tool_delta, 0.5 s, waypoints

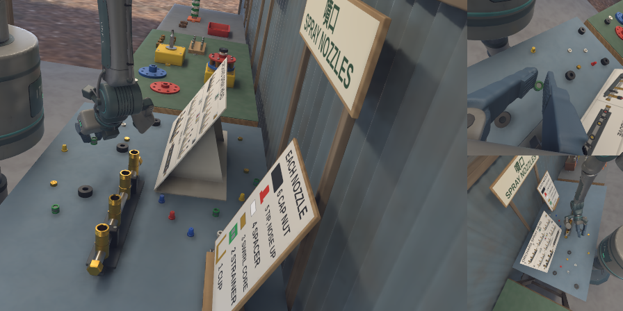R -275 524 953, -37 70 61, 81 -8 59, 15. Base. Camera 1460, 8 48 87, 99 -16 0

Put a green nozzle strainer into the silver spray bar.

R486577428449494546495 B500500500
